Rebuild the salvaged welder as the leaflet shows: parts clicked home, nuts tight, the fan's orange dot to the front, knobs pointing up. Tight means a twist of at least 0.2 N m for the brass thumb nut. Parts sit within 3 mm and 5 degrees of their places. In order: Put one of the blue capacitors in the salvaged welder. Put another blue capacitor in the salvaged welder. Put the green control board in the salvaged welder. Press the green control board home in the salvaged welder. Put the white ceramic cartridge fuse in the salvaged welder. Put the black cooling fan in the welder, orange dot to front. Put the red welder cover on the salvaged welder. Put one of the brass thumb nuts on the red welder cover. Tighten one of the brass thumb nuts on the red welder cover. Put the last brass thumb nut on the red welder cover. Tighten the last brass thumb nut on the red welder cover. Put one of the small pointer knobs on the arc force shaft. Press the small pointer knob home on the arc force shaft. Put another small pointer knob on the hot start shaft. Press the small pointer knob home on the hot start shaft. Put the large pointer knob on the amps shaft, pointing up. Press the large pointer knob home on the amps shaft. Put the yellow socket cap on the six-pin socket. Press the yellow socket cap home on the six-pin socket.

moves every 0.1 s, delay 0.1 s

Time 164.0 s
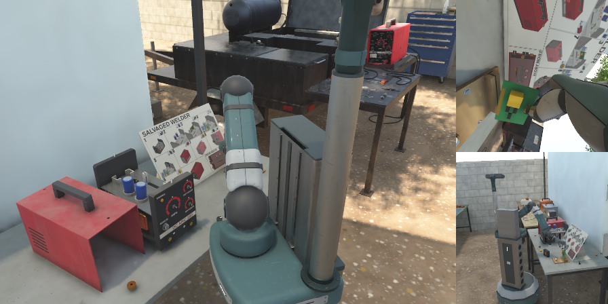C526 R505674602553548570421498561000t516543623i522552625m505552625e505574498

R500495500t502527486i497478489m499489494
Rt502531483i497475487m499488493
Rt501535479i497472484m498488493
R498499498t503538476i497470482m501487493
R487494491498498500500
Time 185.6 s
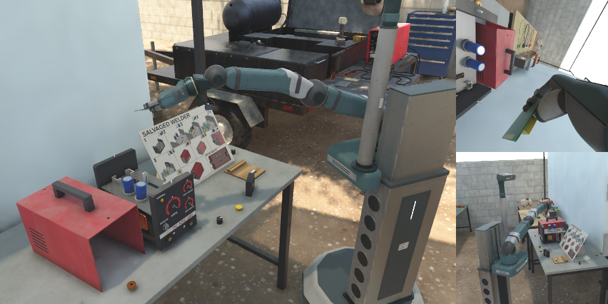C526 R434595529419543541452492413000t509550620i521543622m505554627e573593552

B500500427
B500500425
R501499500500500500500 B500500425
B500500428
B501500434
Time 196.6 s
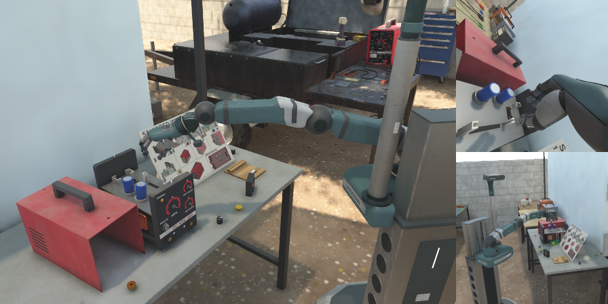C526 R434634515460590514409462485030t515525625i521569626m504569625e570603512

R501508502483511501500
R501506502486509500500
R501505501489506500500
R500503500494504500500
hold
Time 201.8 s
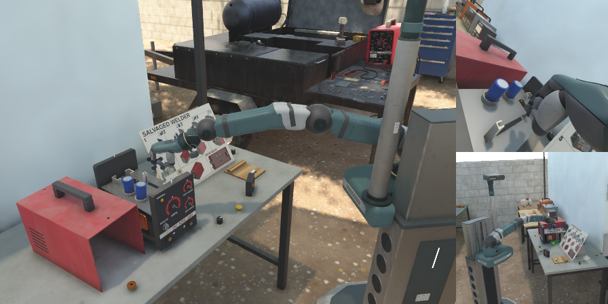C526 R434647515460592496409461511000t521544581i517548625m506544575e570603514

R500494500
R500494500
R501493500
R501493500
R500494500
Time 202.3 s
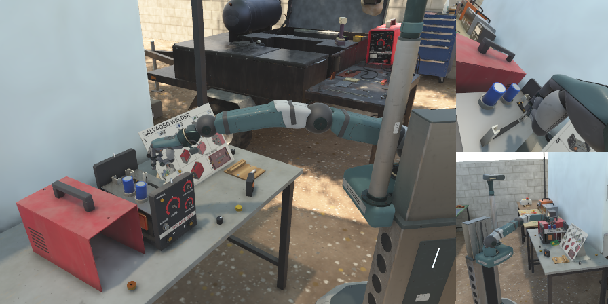C526 R434644515460592496409461511000t521544581i517548625m506544575e570602514

R500494500
R500494500
R501494500
R500495500
R500494500
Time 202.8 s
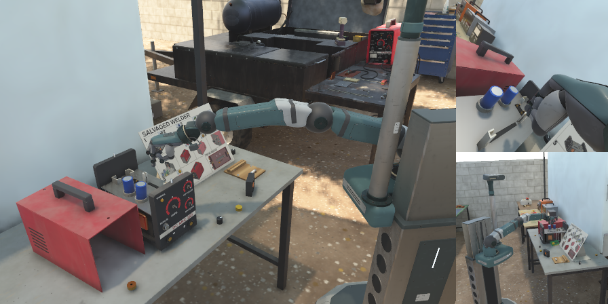C526 R434641515460592496409461511000t521544581i517548625m506544575e570601514

R500496500
hold
hold
hold
R501498500
R501496500
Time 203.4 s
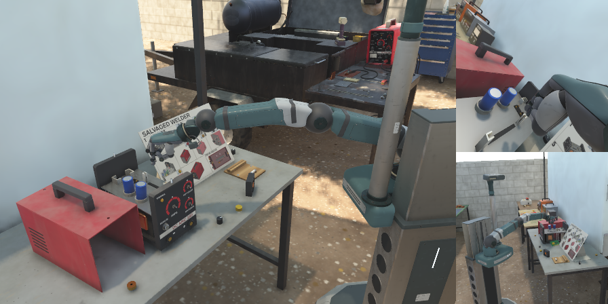C526 R434640515460592496409461511000t521544581i517548625m506544575e570602514

R500498499
R500502499
R500506500
R501506500
R501506500
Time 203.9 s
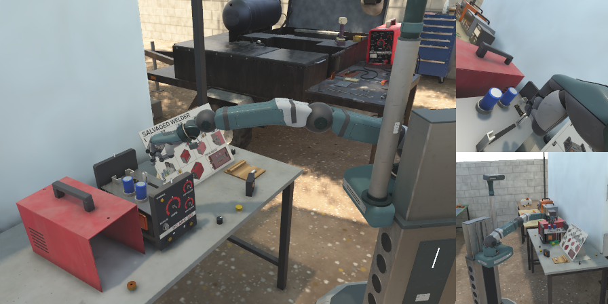C526 R434640514460592496409461511000t521544581i517548625m506544575e570601513

R500505500
R500506500
R500505500
R500505500
R500505500
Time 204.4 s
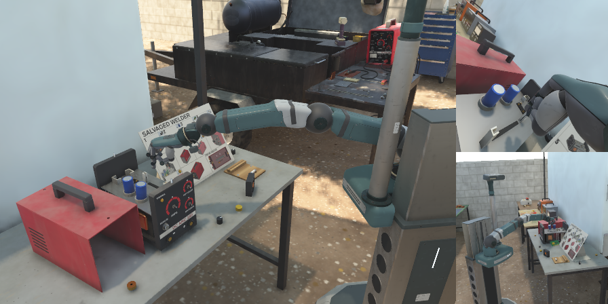C526 R434643514460592496409461511000t521544581i517548625m506544575e570602514

R500506500
R501505500
R501505500
R500505500
R500506500
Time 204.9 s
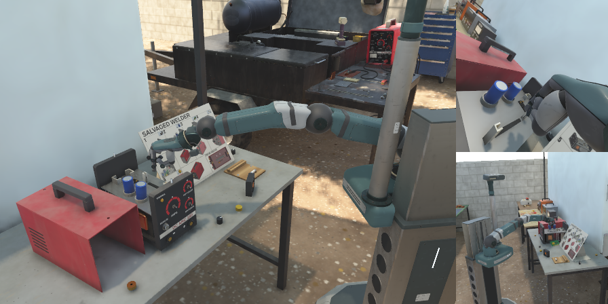C526 R434647514460592496409461511000t521544581i517548625m506544575e570602514

R500506500
R501506500
R501506500
R500505500
R500505500
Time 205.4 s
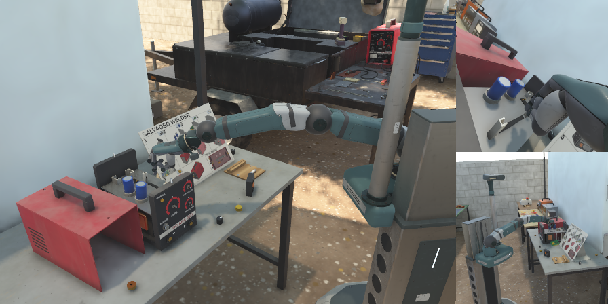C526 R434650514460592496409461511000t521544581i517548625m506544575e570603514

R500505500
R500505500
R501501500
R501496500
R501493500
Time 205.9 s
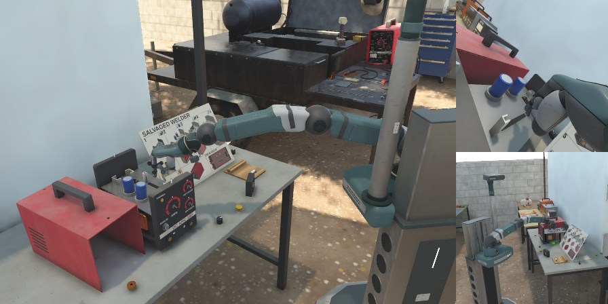C526 R434651514460592496409461511000t521544581i517548625m506544575e569604514

R500494500
R500494500
R500494500
R500493500
R500493500
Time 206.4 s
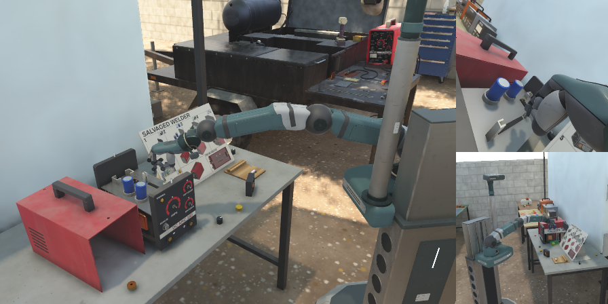C526 R434648514460592496409461511000t521544581i517548625m506544575e570603514

R500494500
R501494500
R501494500
R500493500
R500494500
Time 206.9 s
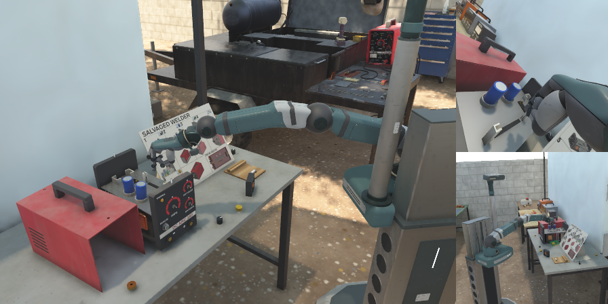C526 R434645514460592496409461511000t521544581i517548625m506544575e570602514

R500494500
R500493500
R500494500
R501495500
R501496500
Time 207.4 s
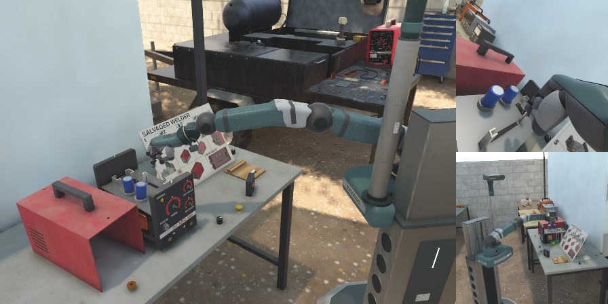C526 R434642514460592496409461511000t521544581i517548625m506544575e570602514

hold
hold
hold
R500504500
R500506500
R500505500
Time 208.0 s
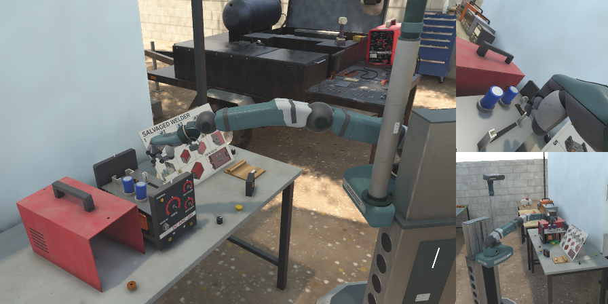C526 R434642514460592496409461511000t521544581i517548625m506544575e570601514

hold
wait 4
R500499500
hold
hold
hold
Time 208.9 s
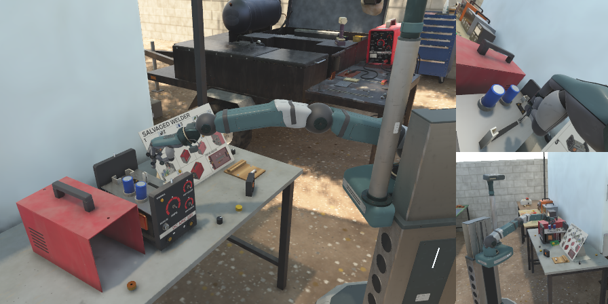C526 R434643514460592496409461511000t521544581i517548625m506544575e570602514

R500503500
R500505500
R500507500
R500507500
R500507500
R500506501
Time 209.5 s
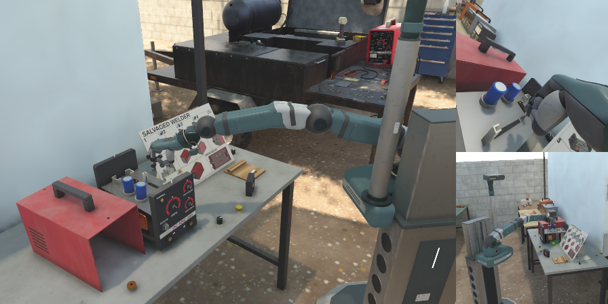C526 R434645514460592496409461511000t521544581i517548625m506544575e570603514

R500506501
R500507500
R499507500
R499507500
R500507500
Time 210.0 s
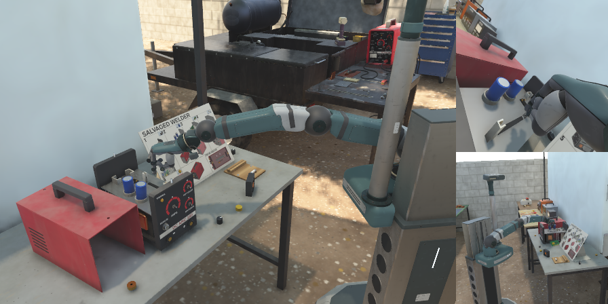C526 R434649515460592496409461511000t521544581i517548625m506544575e569604514

R500506500
R500506500
R500507500
R500507500
R500507500
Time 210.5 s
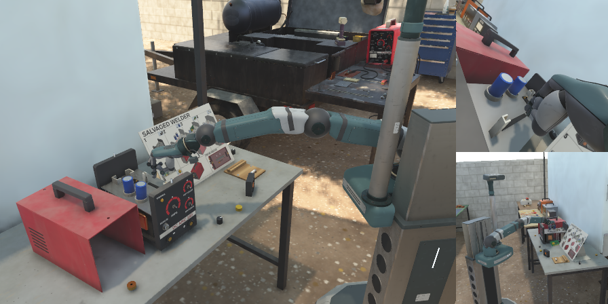C526 R434653515460592496409461511000t521544581i517548625m506544575e569606514

R500507501
R500507501
R500506500
R500506500
hold
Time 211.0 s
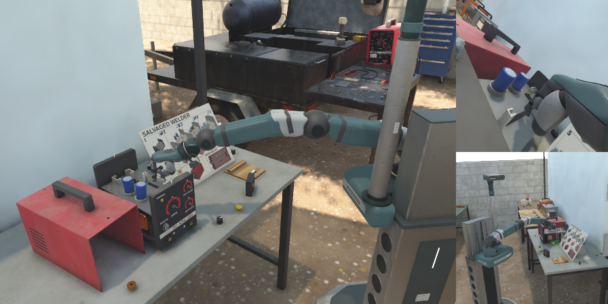C526 R433657515460592496409461511000t521544581i517548625m506544575e568608514

R500501500
hold
hold
R500492500
R501484500
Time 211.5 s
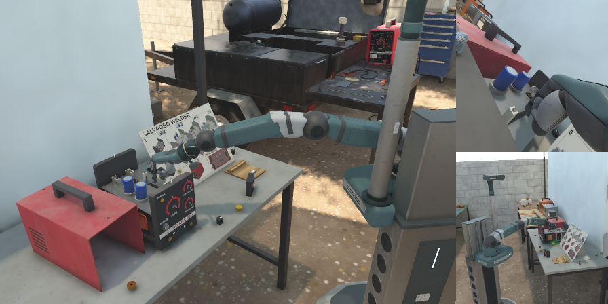C526 R433658515460592496409461511000t521544581i517548625m506544575e568609514

R502479500
R502480500
R501480500
R501480499
R501480499
